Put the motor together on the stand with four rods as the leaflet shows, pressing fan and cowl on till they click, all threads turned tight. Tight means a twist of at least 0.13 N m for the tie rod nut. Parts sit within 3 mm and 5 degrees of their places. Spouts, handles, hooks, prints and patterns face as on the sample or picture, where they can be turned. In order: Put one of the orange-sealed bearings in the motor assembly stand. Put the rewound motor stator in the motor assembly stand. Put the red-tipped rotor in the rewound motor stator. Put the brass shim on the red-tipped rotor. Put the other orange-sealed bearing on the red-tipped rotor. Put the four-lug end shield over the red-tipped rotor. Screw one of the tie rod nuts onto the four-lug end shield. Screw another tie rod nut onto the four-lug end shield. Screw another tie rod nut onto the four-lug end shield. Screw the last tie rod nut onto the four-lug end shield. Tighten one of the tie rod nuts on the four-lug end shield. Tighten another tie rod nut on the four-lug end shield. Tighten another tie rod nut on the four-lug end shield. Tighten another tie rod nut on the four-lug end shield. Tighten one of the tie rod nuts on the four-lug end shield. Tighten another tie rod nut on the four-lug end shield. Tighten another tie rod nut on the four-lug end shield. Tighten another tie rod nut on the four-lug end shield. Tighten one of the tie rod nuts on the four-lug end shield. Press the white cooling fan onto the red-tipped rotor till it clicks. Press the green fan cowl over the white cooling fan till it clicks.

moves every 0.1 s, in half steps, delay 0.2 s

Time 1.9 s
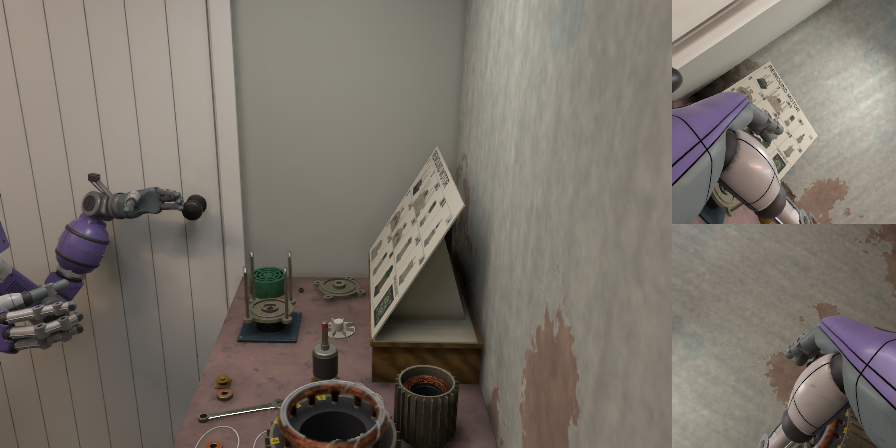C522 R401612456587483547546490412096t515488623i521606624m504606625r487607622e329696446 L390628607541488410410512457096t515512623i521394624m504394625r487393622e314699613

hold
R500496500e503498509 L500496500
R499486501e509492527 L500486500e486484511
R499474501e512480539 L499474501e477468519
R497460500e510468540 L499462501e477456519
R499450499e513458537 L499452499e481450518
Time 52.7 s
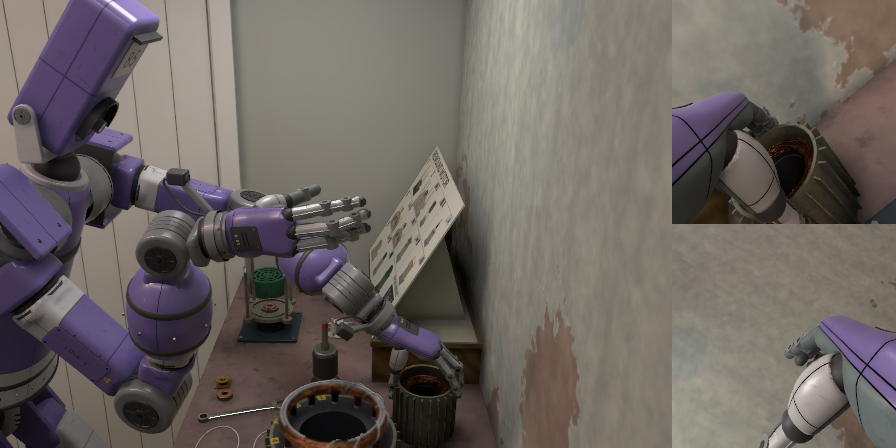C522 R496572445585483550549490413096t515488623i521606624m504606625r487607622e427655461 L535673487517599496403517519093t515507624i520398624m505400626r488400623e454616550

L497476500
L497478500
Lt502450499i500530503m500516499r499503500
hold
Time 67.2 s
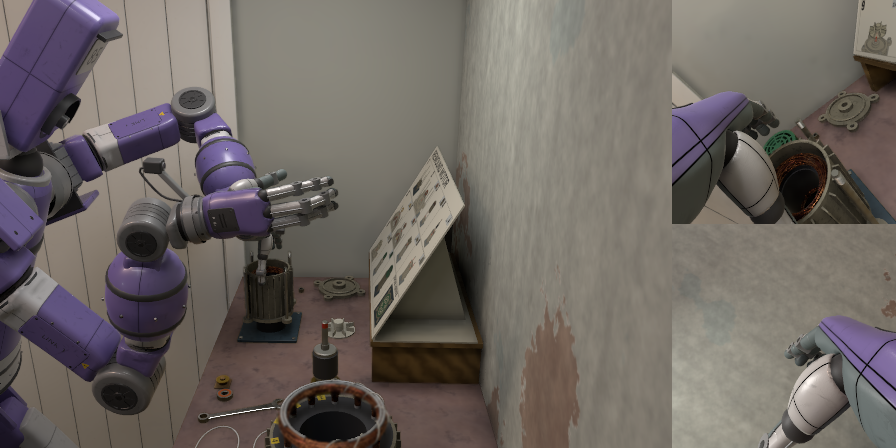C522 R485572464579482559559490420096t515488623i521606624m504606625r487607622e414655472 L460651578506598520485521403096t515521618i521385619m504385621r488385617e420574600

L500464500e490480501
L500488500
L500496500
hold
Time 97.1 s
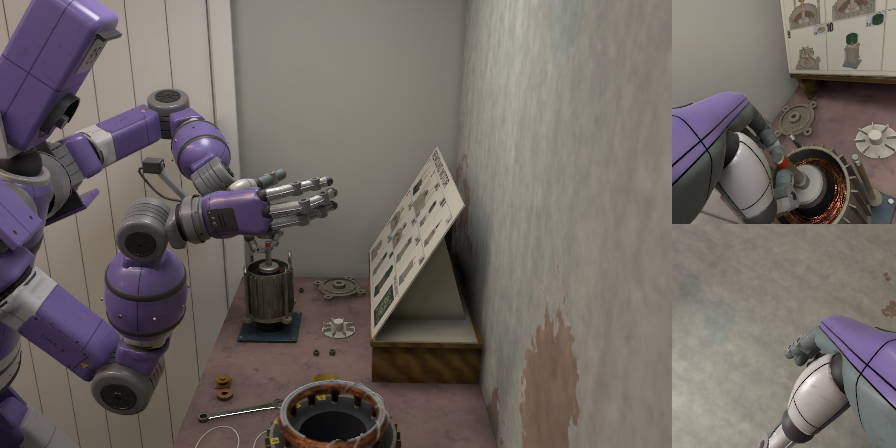C522 R485572464579482559559490420096t515488623i521606624m504606625r487607622e414655472 L459647581509600499437504422000t518466607i519446609m507455563r490457556e401579623

L499518501500512503500
L499518501501510501500
L499516501501508501500
L497516503500504503500e502500496
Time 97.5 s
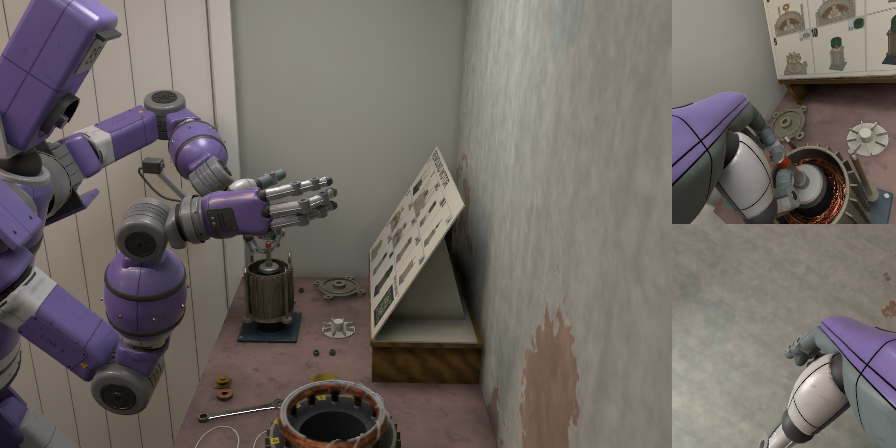C522 R485572464579482559559490420096t515488623i521606624m504606625r487607622e414655472 L459648581509600498430505429000t518466607i519446609m507455563r490457556e398580625

hold
hold
L499516501
hold
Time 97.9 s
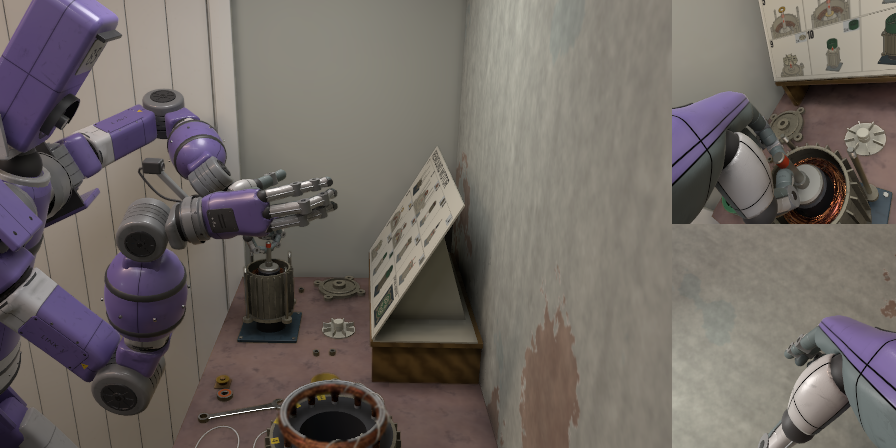C522 R485572464579482559559490420096t515488623i521606624m504606625r487607622e414655472 L459648581509600497428505430000t518466607i519446608m507455563r490457556e398579625

L497516503500498503500
L496518501500494503500
L496518501500488503500
L496520501500484503500
L499518501501480501500
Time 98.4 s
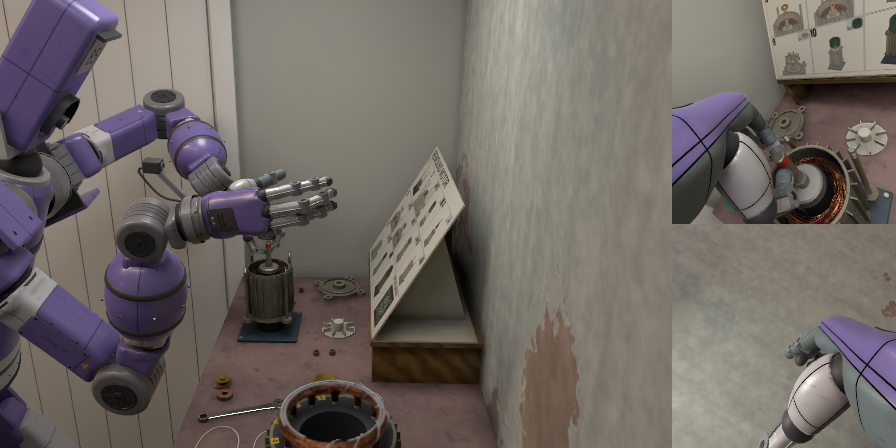C522 R485572464579482559559490419096t515488623i521606624m504606625r487607622e414655472 L459648581509600497431504428000t517466607i519446608m507455563r490457556e398579625

L496520501503478503500
L501512499501478501500t504480488i504519485
L502504496500480500500
L499504496500486500500
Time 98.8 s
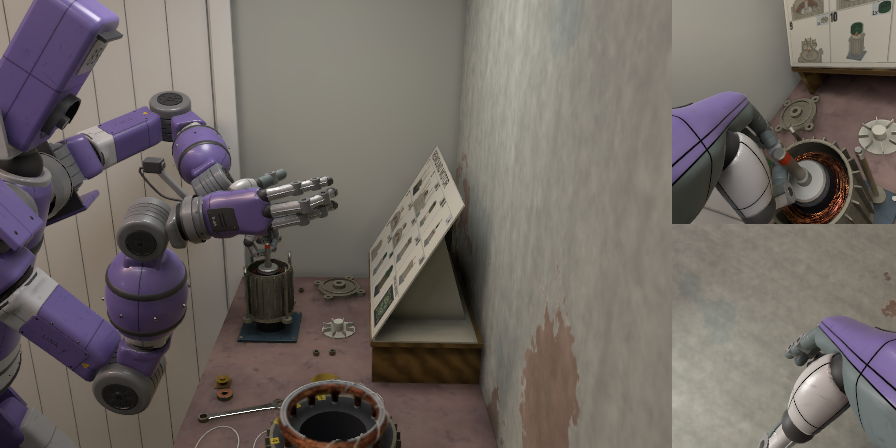C522 R485572465579483559559490420096t515488623i521606624m504606625r487607622e415655472 L458651582508600499442504418000t516461604i520451606m507455563r490457556e402580623

L500504497500492500500t505479486i505520483
Lt505479485
hold
hold
